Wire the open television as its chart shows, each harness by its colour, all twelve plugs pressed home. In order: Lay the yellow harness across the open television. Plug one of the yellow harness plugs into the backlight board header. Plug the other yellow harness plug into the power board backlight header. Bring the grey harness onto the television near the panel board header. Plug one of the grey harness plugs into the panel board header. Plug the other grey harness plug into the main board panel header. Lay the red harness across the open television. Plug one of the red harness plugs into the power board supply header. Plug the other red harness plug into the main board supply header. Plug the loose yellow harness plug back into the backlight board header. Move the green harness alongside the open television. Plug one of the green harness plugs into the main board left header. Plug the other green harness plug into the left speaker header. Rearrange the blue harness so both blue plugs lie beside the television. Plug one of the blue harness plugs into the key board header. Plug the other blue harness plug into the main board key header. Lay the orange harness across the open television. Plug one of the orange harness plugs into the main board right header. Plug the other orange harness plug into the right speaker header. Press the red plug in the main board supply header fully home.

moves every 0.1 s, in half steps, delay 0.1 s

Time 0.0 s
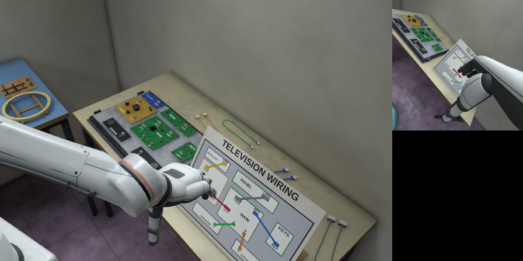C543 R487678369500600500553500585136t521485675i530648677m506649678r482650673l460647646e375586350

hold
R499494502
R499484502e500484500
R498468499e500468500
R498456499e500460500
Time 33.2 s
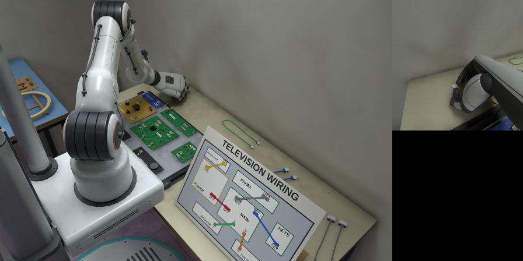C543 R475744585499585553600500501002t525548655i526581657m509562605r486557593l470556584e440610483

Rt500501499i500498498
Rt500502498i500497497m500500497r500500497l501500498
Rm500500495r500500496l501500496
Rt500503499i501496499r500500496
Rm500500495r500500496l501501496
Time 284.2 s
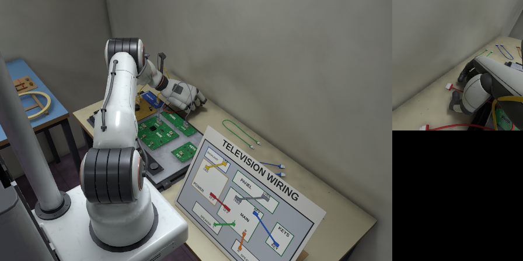C543 R496740558523585547590500457018t524539655i524595657m509561605r486557594l470555584e452625456

R504500504502508500500
R505502507500512500500
R503502506500512500500
R503502506500510500500
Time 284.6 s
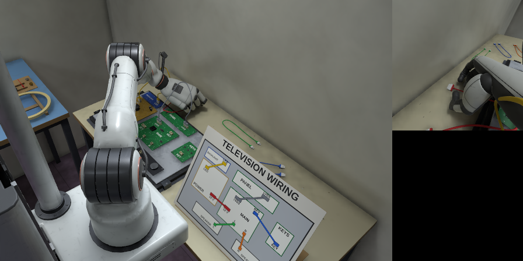C543 R497741560526585546587500450018t524539655i524595657m509561605r486557594l470555584e452631458

R503504506500506500500
R505504507
R506504505
R506502505
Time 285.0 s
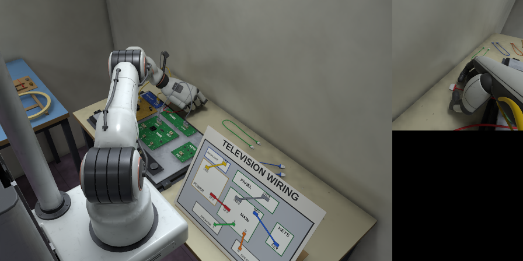C543 R498742562528585545585500447018t524539655i524595657m509561605r486557594l470555584e452636458

R505502507
R505502507
R505502507
R504504504
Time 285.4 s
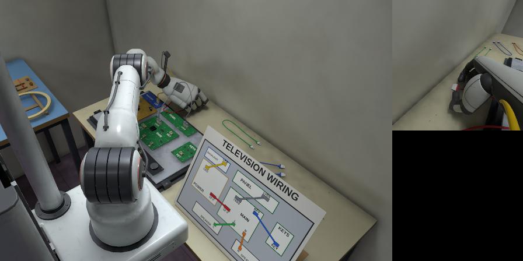C543 R500743564528585545585500447018t524539655i524595657m509561605r486557594l470555584e453639459

R502504502
R500502500
R500496496
R500496496
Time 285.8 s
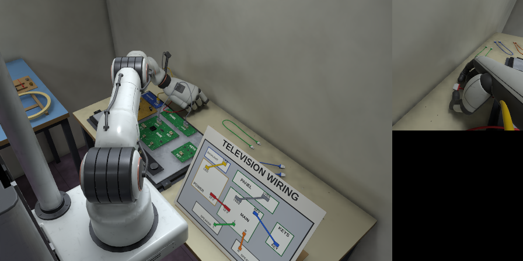C543 R500744564528585545585500448018t524539655i524595657m509561605r486557594l470555584e453640459

hold
hold
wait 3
R498496496
hold
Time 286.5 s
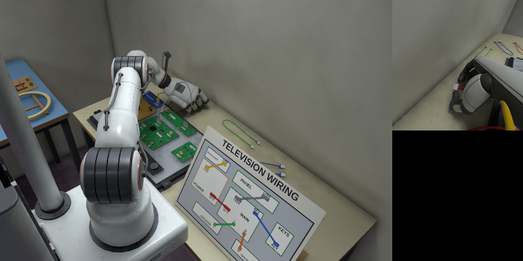C543 R500744564528585545585500448018t524539655i524595657m509561605r486557594l470555584e453640459

hold
hold
R498500496
hold
hold
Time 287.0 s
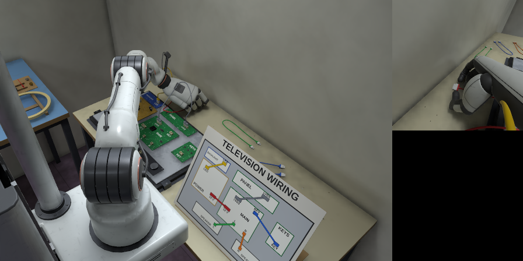C543 R500744564528585545585500448018t524539655i524595657m509561605r486557594l470555584e453640459

R500498498
hold
Rt500502500i500497500
Rt500504500i500495500
Ri500495500
Rt500503500i501495500
Rt500502500i501495500
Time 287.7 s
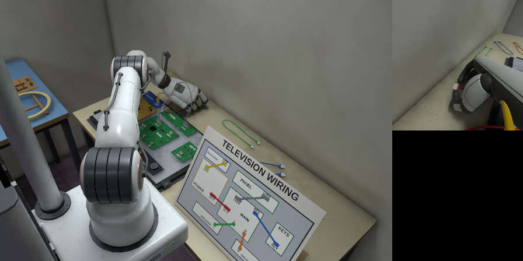C543 R500744564528585545585500448012t524543655i524591657m509561605r486557594l470555584e453640459

R500500498t500502500i501495500
Rt500503500i500495500
Rt500503500i500499500
Rt500501499i500498498
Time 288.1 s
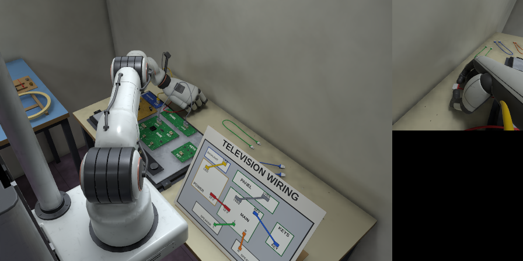C543 R500744564528585545585500448008t525545655i525586657m509561605r486557594l470555584e453640459

Rt500503498i501495497m500500496r500501496l501501497
Rt500505497i501492496r500500496l501501496
Rt500505498i501495498m500500495r500500496
Rt500504499m500500495r500500496l501501496
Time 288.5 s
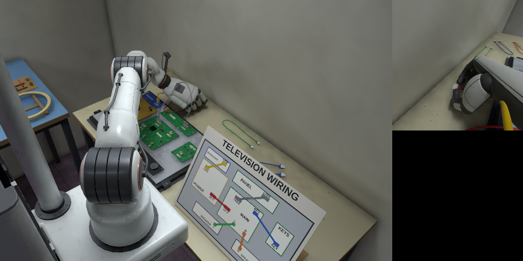C543 R500744564528585545585500448007t525545654i526584656m509562602r486557591l470556582e453640459

Rt500502500i500499500r500500496
Rt500502499i500498499m500500496r500501496l500501497
Rt500503499i500497499m500500496r500501496l500501497
R500492496t499502499i500498499m500500496r499501496l500501497
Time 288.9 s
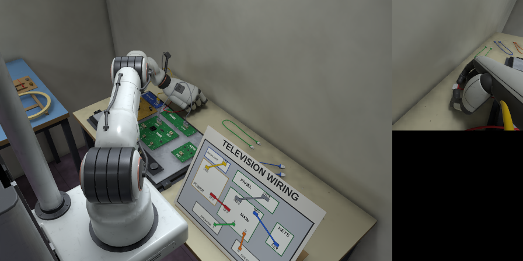C543 R500744564528585545585500448007t525545654i525585656m509562597r486557586l470557577e453640459

R500484496500500498500t499501500i500499500m500501497r499501497
R497472494500498498500m500501499r499502499
R491462489500496500500t500503500i500497500m500501501r500502501l500500501
R482454482498490500500t501503499m500500502
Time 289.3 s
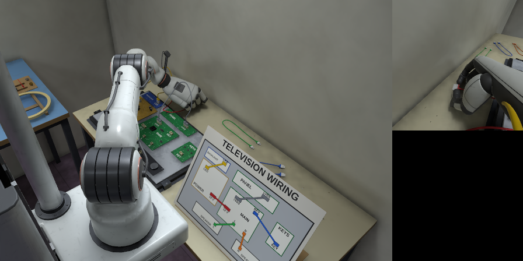C543 R499741563528585545586500449007t524545654i525585657m509562593r486559582l469558575e453634458

R475452473498484500500t501504499i501496499m500500501r500500501
R468446464498480500500i501496498m500500499r500500499l501500500
R463444457498478502500t501505498m500501498r500501498l501500499
R457440455498476502500i501495498m500501497r500501497l500501498
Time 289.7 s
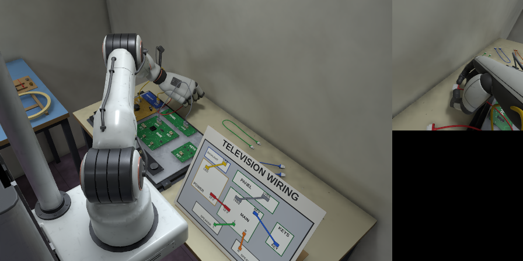C543 R493730558522585548592499460007t524545655i526584657m509563593r486559583l469558575e450613452

R455438451498474500500m500501497l500501498
R454434448500472500500t500506498r499501498l500501498
R450436448500468502500i500495497r499501498
R444442447502466500500m500500499
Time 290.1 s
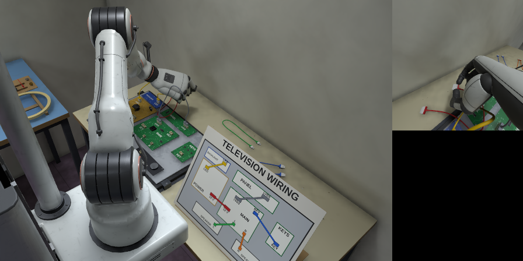C543 R482716548511585552598499481008t524545655i526584657m509564590r486561580l469559573e448591439

R437456452502464500500i501493497
R428484463502460500500
R419506470504458500500
R416522476504458500500
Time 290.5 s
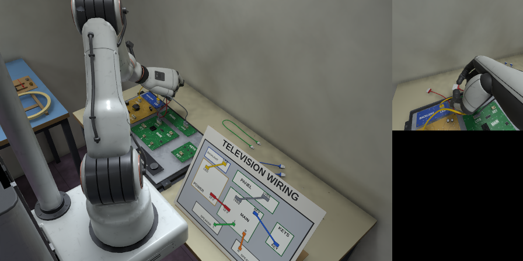C543 R468709539498584554600499507008t524545655i525584657m509564589r485561580l469560572e446581429

R416528478502456502500
R418534474502456502500
R425538471502458502500
R437548471498462502500
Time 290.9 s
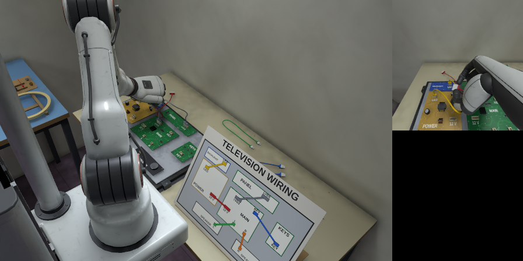C543 R446716533479583551591498542008t524545655i525584657m509564589r485561580l469560572e443580427

R453556470496468502500
R474556477496478502500
R490548483496488502500
R496536485
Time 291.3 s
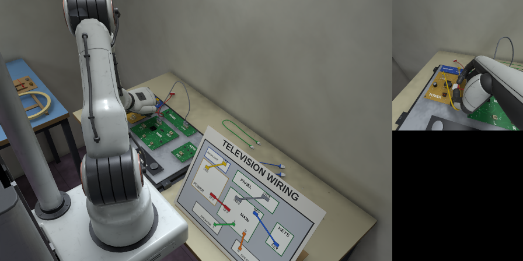C543 R438728528469585543580499559006t525547655i525586658m509564589r485561580l469560572e442584432

R497524490
R497514492500500500500
hold
hold
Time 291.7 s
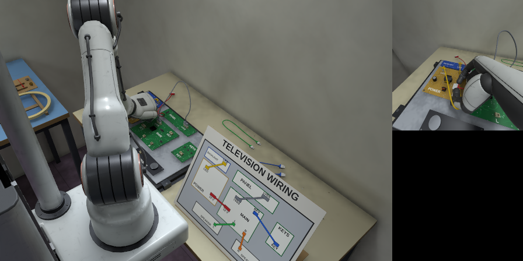C543 R437732528468585542579500561006t525548655i525587658m509564589r485561580l469560572e442586434

hold
hold
Rt500505498i501494498
R504498502t500504498i500496498m500499502r500500502l501499502
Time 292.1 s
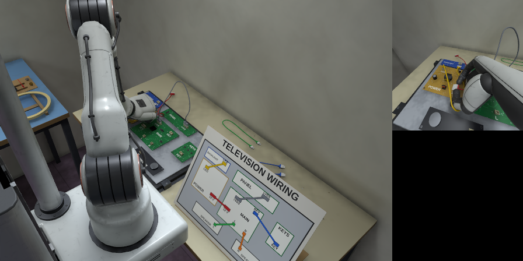C543 R436733527468585542579500561008t524545655i525584657m509564589r485561580l469560572e442587434

R506498503m500499504r500499503l501498503
Ri501496498m500499505r500499504l501498503
Rm500500504r500499503l501499503
hold
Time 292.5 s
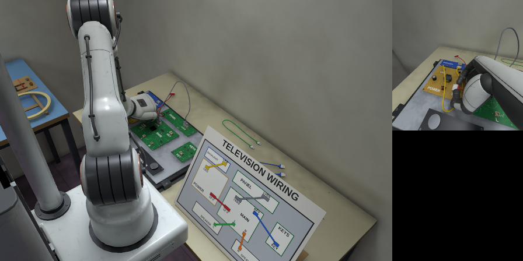C543 R437733527468585542579500561007t524545655i525584657m509563594r486560583l469558576e442587434

hold
R500500500
R498502500m500499501r500500501
R498502500
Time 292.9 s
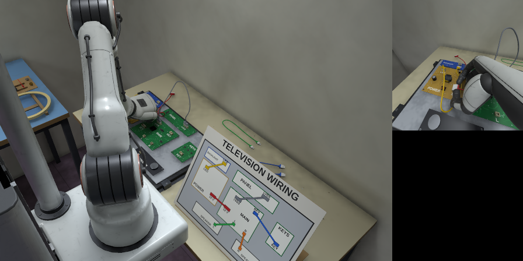C543 R437733527468585542579500561007t524545655i526584658m509563595r486559585l469557577e442587435

R498502500
hold
hold
hold
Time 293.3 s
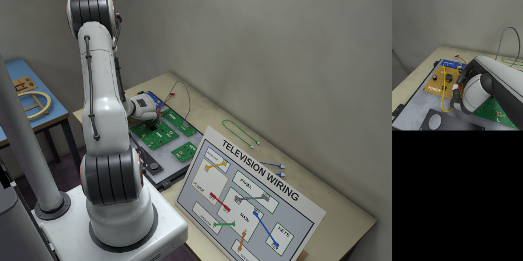C543 R437733528468585542579500561007t524545655i526584658m509562596r486559585l469557577e442587435

hold
hold
R498500496m500501500r500500499
R498504496
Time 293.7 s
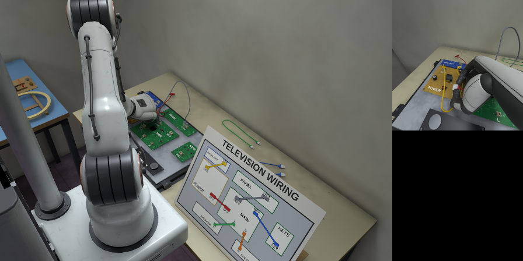C543 R437733528468585542579500561007t524545655i525584658m509562596r486559585l469557577e442587435

R500506498m500500499
R500508498
R500510496
R500514496m500500501
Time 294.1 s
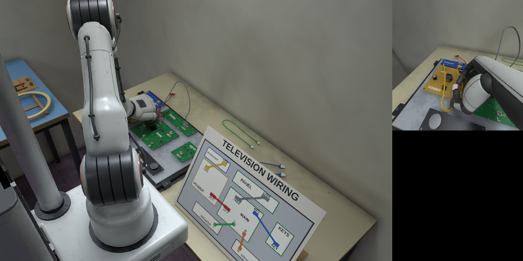C543 R437734528468585542579499561007t525545654i526584657m509562595r486559585l469557577e442588435

R500514496r500500501
R500516496
R500518496
hold
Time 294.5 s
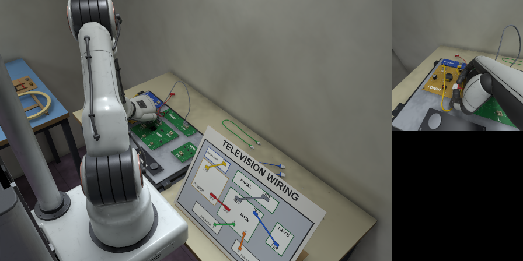C543 R437735528468585542579499561007t525545654i526584657m509562596r486559586l469557577e441589436

R500510496m500500501l501500501
Rr500499501
hold
hold
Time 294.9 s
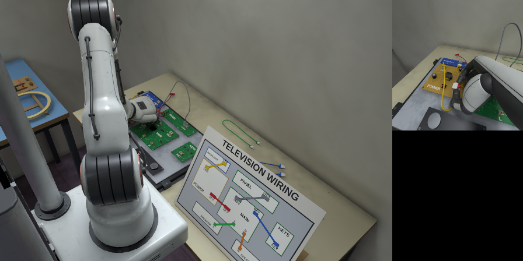C543 R437736527468585542579499561008t525544654i526585657m509562597r486558586l470557578e441589437

R500504496t500506499i501493498
Rt500509498i501491497m500501498r500501497l500500498
R500504496m500500496r500501496l500501497
Rm500500496l500501497
Rm500500496r499501496l500501497
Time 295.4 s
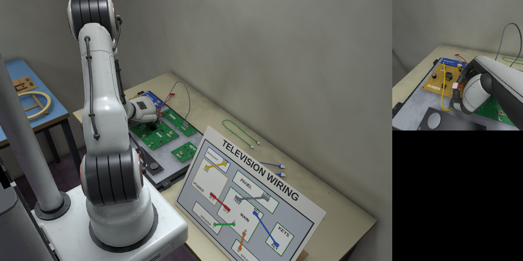C543 R437736527468585542579499561007t525545654i525584657m509562593r486559583l469558575e441589436

hold
R500502496t500510497i502490496m500501498r499502498
R500494498t501515495i503485493r500501499
R500484502500500498500t501515494m500501499l501501499
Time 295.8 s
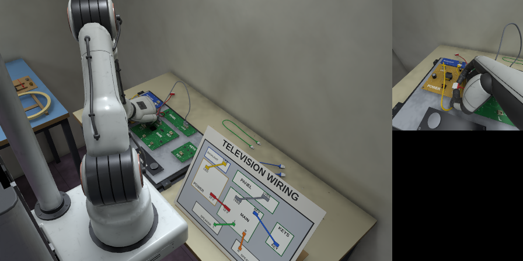C543 R437736527468585542579500561007t525545655i525584657m509563590r485560580l469559573e441589436

R500468504501496494500t501514495i502486494r500501499
R500458502501490488500t501509497i501490496m500501499l500501499
R498456502503482476500t501508497i501492496r500501499
R496460502502472464500m500500499
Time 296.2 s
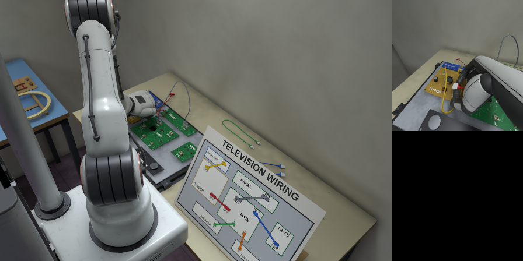C543 R437728528474588541574490567008t524545655i525584658m509564589r486561580l468560572e441584432

R496470502501468458500t501509496i502490495
R498476504502466452500t501511496i502489495
R498482504500464450500t501512496i502488494
R498488502498466451500t502514495i503486493
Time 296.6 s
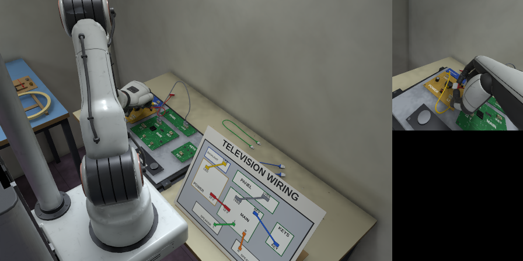C543 R437722529497593537546468583008t524545655i525584658m509564589r486561579l468560572e440582429

R498492500498466451500t502515494i503485492
R496494500498466449500
R496496500496468449500t502515494
R498498500496468449500
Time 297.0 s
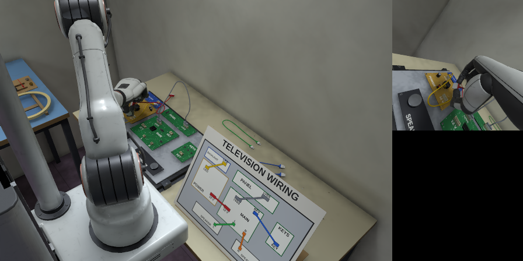C543 R438721529525590537509460591007t524545655i525584657m509564589r486561579l468560572e437583430

R498500500494468449500
R496502498494468451500
R496504498494468451500
R498508498492468449500
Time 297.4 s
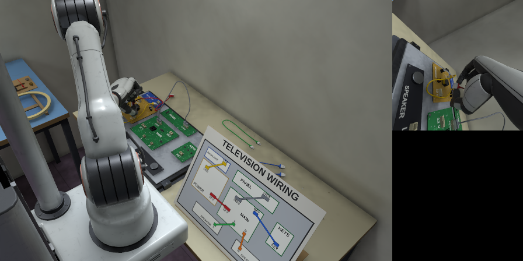C543 R438721529548577542472468590007t524545655i525584657m509564589r486561579l468560572e435585431

R496514500490470448500
R496520498490470450500
R496522496491474459500
R498526496492478465500
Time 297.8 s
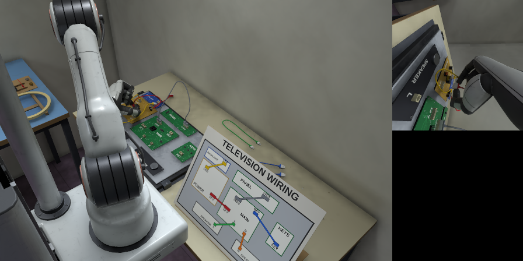C543 R438724530563560549446489584007t524545655i525584657m509564589r486561579l468560572e432589434

R498522500495486477500
R500518498497492490500
hold
R502502496t501511496i502488495
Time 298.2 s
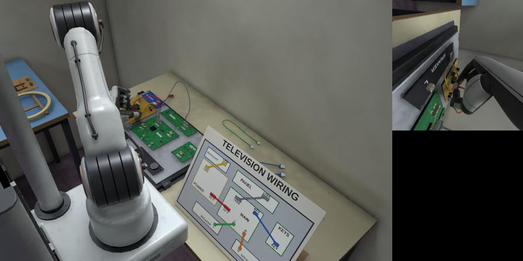C543 R438728530567552553438500578007t524545655i525584657m509564589r486561579l468560572e431593437

Rt501508498i502492497
hold
Rt501508497
Ri501491496
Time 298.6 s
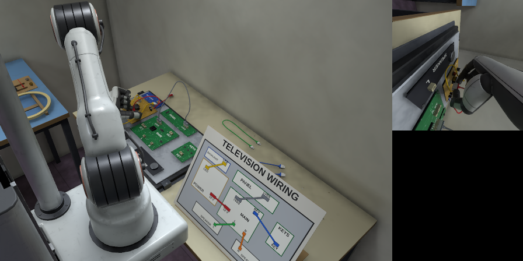C543 R438728530567552553438500578008t524545655i526585658m509564589r486561579l468560572e431593437

R498498498
R498498496
hold
R500498498
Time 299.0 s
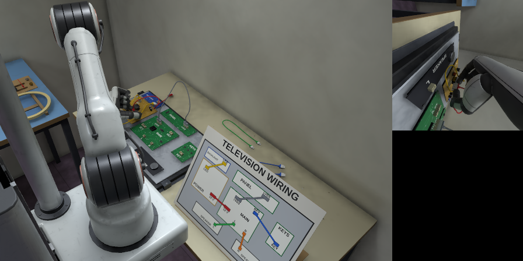C543 R438728530567553553438500578008t524545655i525585658m509564589r486561579l468560572e431593437

hold
hold
hold
hold
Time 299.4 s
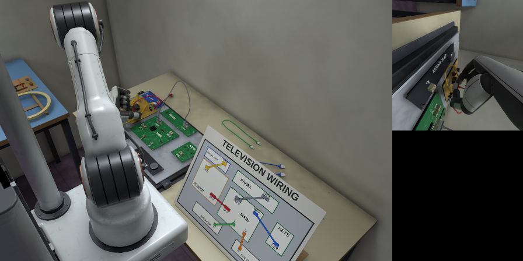C543 R438728530567553553438500578008t524545655i525585658m509564589r486561579l468560572e430593437

hold
hold
R500500496504496500500
R499502494510494503500t501509497
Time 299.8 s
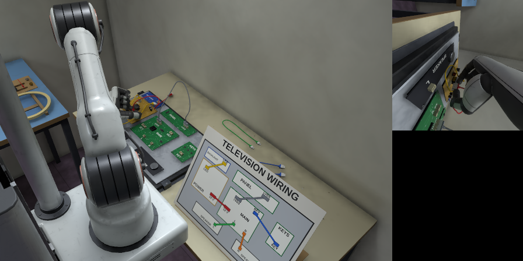C543 R438728530566552553438500578008t524545655i525585658m509564589r486561579l468560572e430593437

R499502492513492506500i501490495
R499502494511492505500
R501506494506496503500t501511496i502489495
Rt501510496i502490495
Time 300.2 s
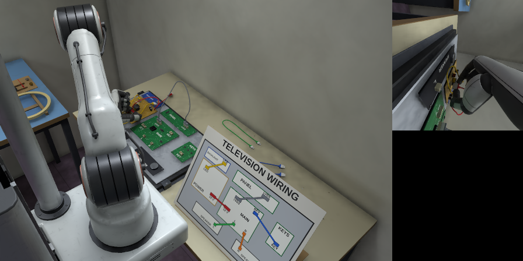C543 R437729529561550561434491574008t524545655i525584658m509564589r486561579l468560572e431596439

R500500500t501509497i502491496
hold
R500500498
hold
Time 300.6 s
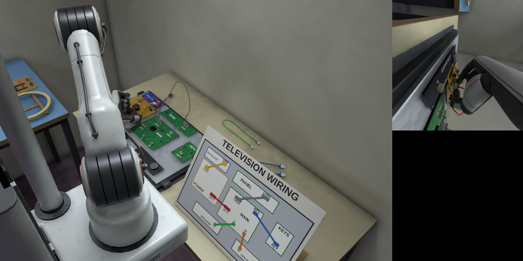C543 R437730529562550561434491574008t524545655i526584658m509564589r486561579l468560572e431596440

R500498498502500500500
R502500498
R502502496502502500500
R500504498
